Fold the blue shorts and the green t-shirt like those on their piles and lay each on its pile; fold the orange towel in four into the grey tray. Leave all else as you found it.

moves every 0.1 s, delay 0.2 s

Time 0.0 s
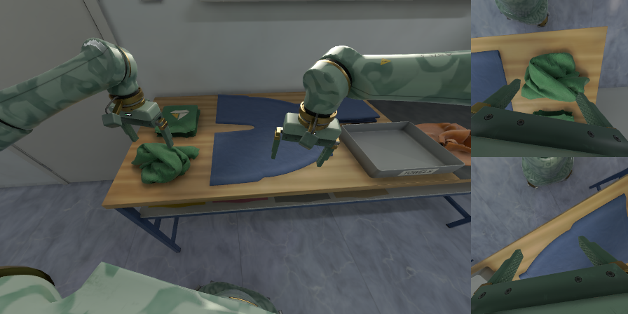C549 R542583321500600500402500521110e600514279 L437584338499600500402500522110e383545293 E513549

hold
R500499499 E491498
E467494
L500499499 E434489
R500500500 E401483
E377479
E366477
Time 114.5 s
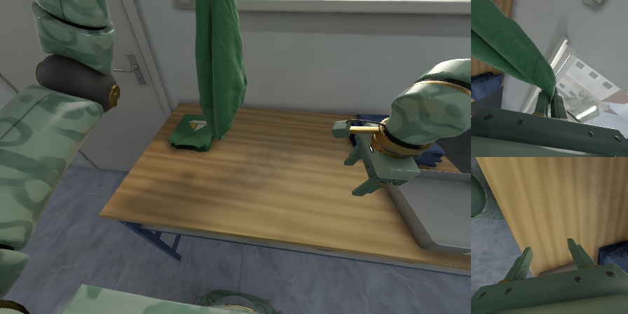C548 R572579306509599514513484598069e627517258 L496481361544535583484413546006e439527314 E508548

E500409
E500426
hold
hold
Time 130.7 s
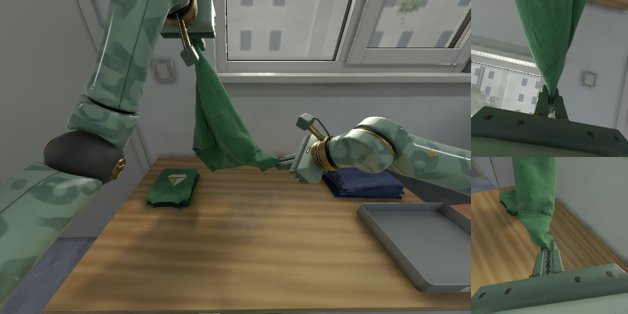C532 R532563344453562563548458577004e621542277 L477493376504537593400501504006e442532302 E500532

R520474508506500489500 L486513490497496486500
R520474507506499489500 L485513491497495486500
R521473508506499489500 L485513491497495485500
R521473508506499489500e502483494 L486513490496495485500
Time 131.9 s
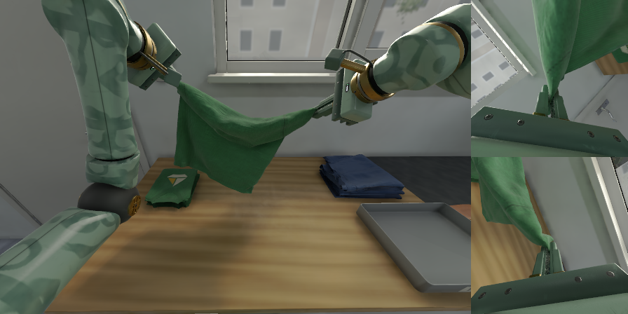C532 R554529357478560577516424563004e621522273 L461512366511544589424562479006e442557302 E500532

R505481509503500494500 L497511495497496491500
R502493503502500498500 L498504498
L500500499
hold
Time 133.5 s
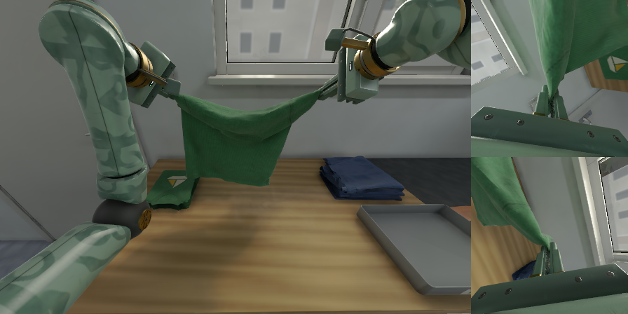C531 R557520362484557580507419559004e617517275 L460519363513546588437572472006e446564300 E500531

hold
hold
hold
hold
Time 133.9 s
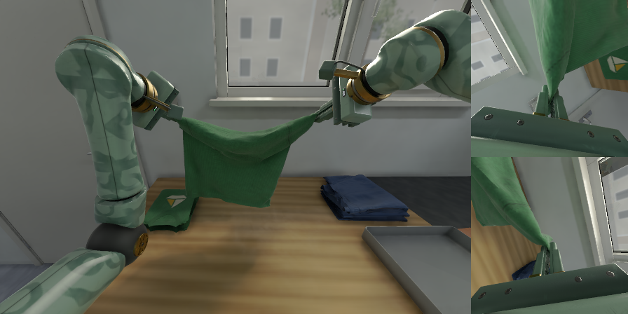C525 R557522361484557580507419559004e617519274 L460521363513546588437572472006e446566300 E500525

hold
hold
Le493500501
L501498499e478497502
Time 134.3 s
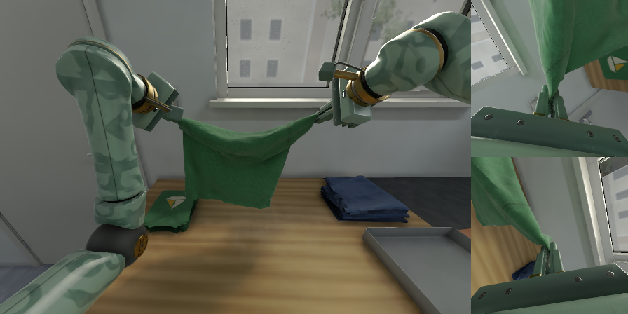C525 R557522361484557580507419559004e617519274 L460521363513546588437572472006e446566299 E500525

Le464494502
L499499499500501500500e456490500
L500499499e455487498
Le456483496
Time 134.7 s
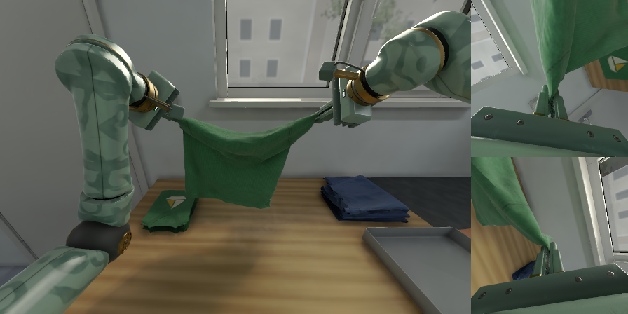C525 R557522361484557580507419559004e617519274 L460521363512546588437572472006e438565300 E500525

Le457480494
Le460478492
R502503505 L501504504e474485494
R507510514500500499500 L505511512e493498498
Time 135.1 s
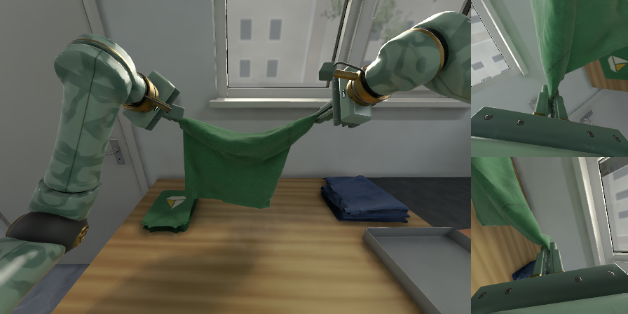C525 R557522361484557580507419559004e617519274 L460521363513546588437572472006e420558299 E500525

R511515521 L508516520498501500500
R512516523 L509518522
R511515522500501499500 L507517520499500500500
R510515521 L507517519499500499500
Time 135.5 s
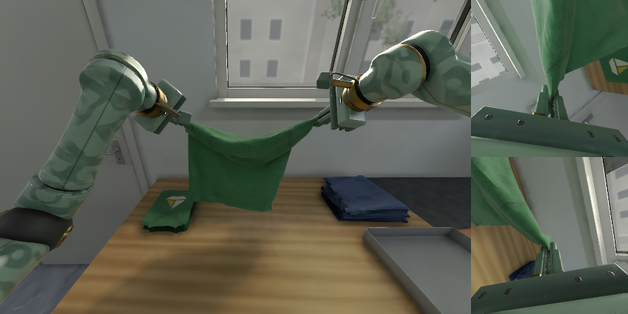C525 R560526367485558580506420559004e616521275 L462526369513547587436571471006e414555297 E500525

R510516521 L507517520499500499500
R511516522 L508517521498500500500
R511515522 L508517521
R511515521500501499500 L508517520499500500500
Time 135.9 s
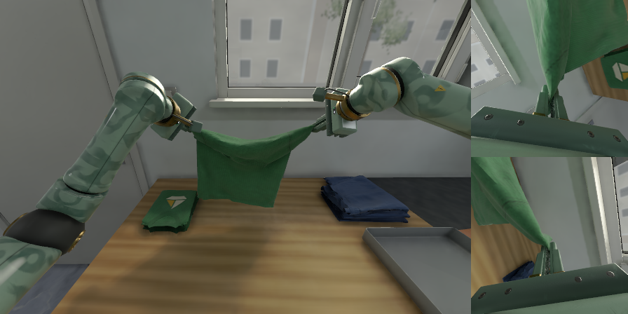C525 R565534377486558580506420559004e615525279 L465534378513549586437571470006e418558298 E500525

R511515521 L507517520499500500500
R511515522 L507516520499500500500
R509520513499501499500 L506521511497500499500
R506526498497501497500 L504527498495499499500
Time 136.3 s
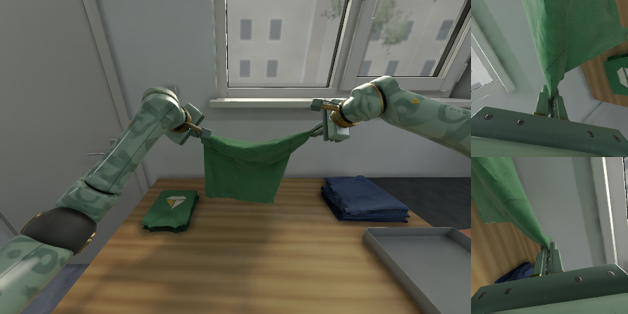C525 R569541386487559580505420560004e612529282 L468541387513551585436570468006e423559299 E500525

R503531488496501496500 L502531488493498499500
R503531486496501497500 L501532486493497499500
R503530484495501497500 L501530484492497500500
R501526479493501498500 L501525479492498500500
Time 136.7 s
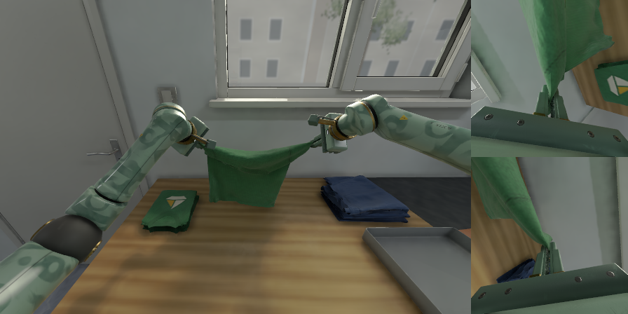C525 R572553386491563577503422563004e613533283 L470553386512557581438568461006e425564299 E500525

R501522475493501498500 L500522475492498500500e493512494
R500521473493500498500 L500522474492498499500
R500522474492500499500 L500521475492498500500
R501523475492500499500 L501522475492498500500
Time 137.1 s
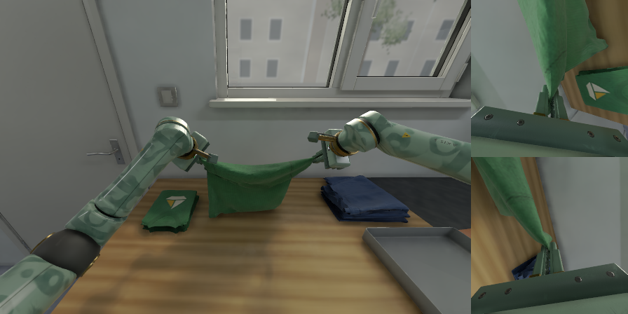C525 R572563377494569572501428569004e617535279 L470564377510566574440563452006e423571296 E500525

R501521475492500499500 L501522475492498500500
R500521474492500498500 L500522475492499500500
R500521475492500498500 L500521475492499500500
R501522475492501498500 L500522475492498499500
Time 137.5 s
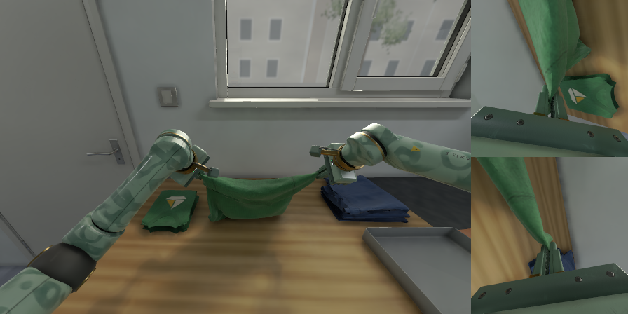C525 R573573366495577564500436577004e620537276 L471574367508574567442558443006e421576294 E500525

R501522475492501499500 L501521475492498500500
R501521474492500499500 L501522475491498500500
R500521474492500499500e505499493 L501521475492498500500
R500521475493500498500e504501495 L501522474492498500500
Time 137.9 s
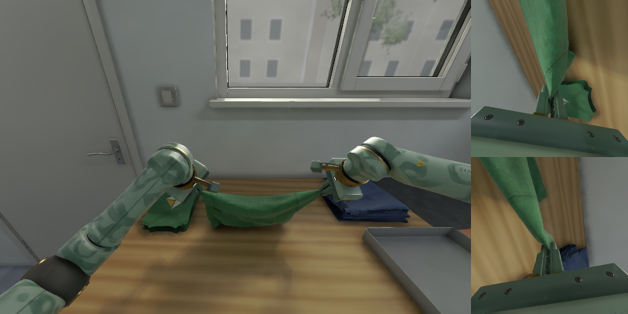C525 R573583356498584555500445584004e623538273 L471583356507581558443551436006e419581291 E500525

R500519473492500499500e505503494 L500520473491498500500
R500518470490500499500e505502493 L500518471489498501500e484490500
R500515468489500500500 L501514469488499501500e479476502
R500515467489500500500 L502514466488499501500e474462505
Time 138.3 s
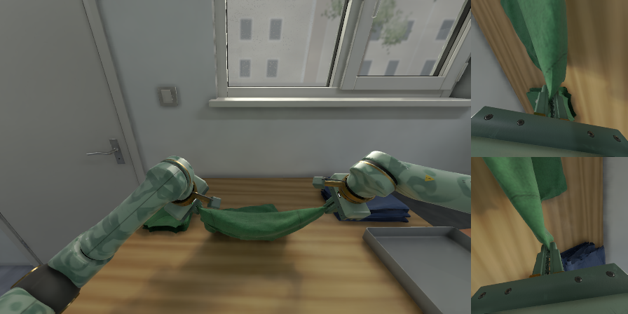C525 R573591344499589545499455589004e625539269 L471592345506587548445543428006e416583288 E500525

R501515468489500500500 L502515466487499502500e470440509
R501515468489500500500 L501515468487498502500e474427509
R500515468489500500500 L499514468487498501500e483432505
R500514468489500500500 L500514467487498501500e494446503
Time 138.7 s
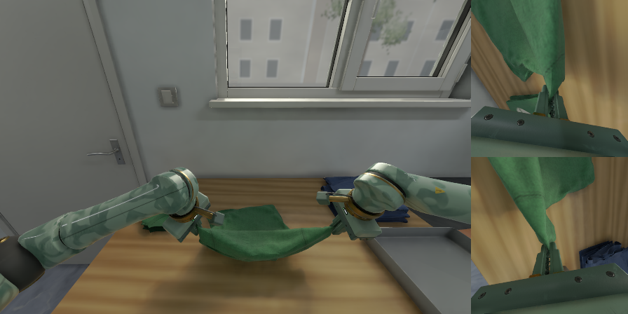C525 R573598331500595530499470595004e628540267 L472600331502595533446528421006e406568290 E500525

R500512469490500500500 L500512468488498500500e501458502
R500509472491500500500 L500508472490498500500e500468500
R501506474491500499500 L500505474491498500500e503474500
R500505474492500499500 L500504474491499500500e502477499
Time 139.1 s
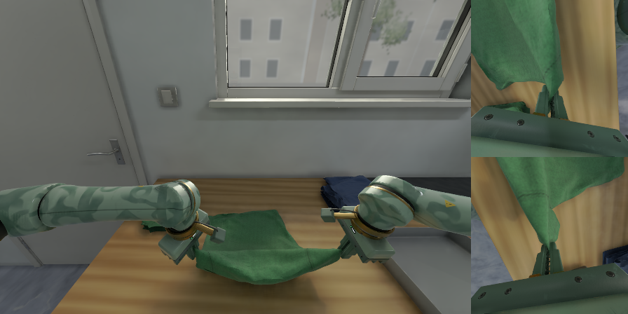C525 R573604318499599516499484599004e629541264 L472605318500599517449514415006e402545292 E500525

R500505474492500500500 L500505474491499499500e503482499
R500505475492500500500 L501505475492499499500e502486499
R500504481494500500500 L501504481494499500500e502491500
R500502491497500500500 L500501491e501496500
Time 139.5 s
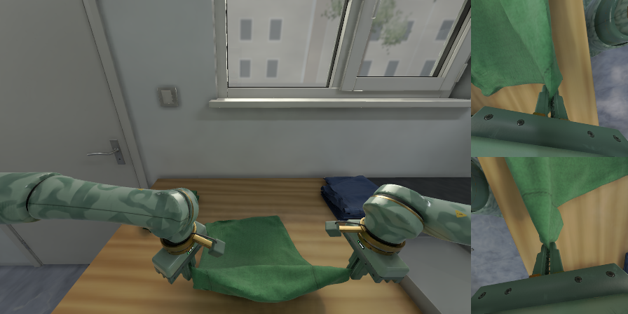C525 R574606307500600504499496600004e631541262 L472608307500600504451504413006e403535292 E500525

Le500499500
R500499500
hold
hold
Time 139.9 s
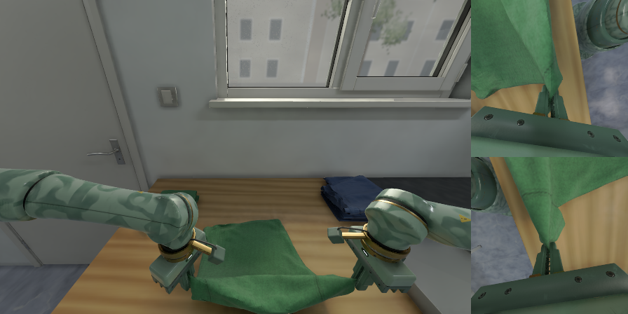C525 R574607303500600500499500600004e631542260 L472609304500600500451500413006e403533292 E500525

hold
R501500500
hold
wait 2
E500504
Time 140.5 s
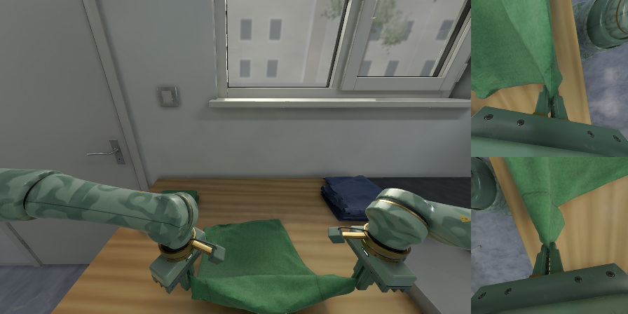C525 R574607304500600500499500600004e631542260 L472609304500600500451500413006e403533292 E500525

E500524
E500554
E500582
E500594
E500583
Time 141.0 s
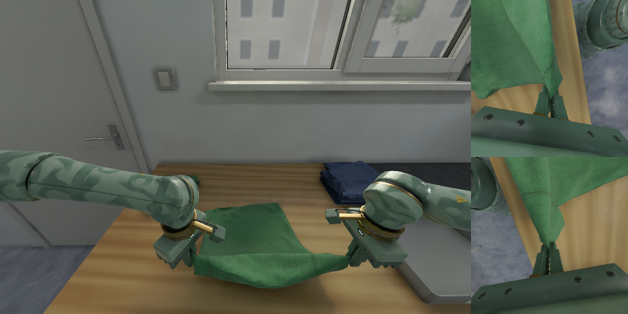C532 R574604305500600500499500600004e631539261 L472606305500600500451500413006e403530293 E500532

E500554
hold
hold
hold
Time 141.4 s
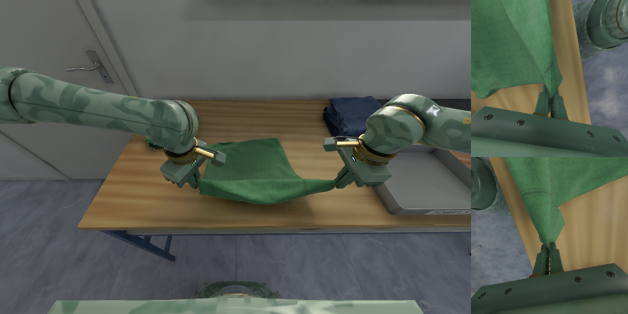C551 R574598309500600500499500600004e631532265 L472599309500600500451500413006e403523296 E500551

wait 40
R500498498 L500498498
R501491491 L500491492500505500500
R501483484 L500483486500510500500
R501478480 L499478482500512500500
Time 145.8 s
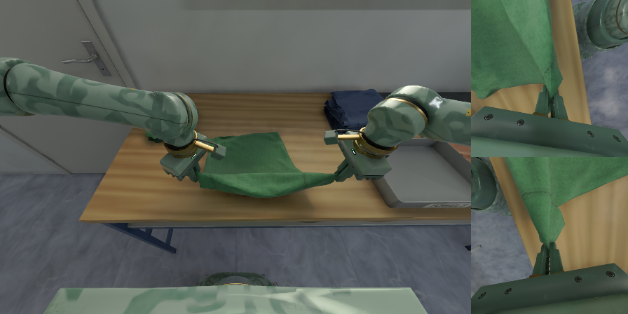C552 R574597309500600500499500600004e631532265 L472598309500600500451500413006e403522297 E500552

R501478480 L499478481500512500500
R501479480 L499479482500512500500
R501481481 L500480483500511501500
R501488488499499500500 L500487489
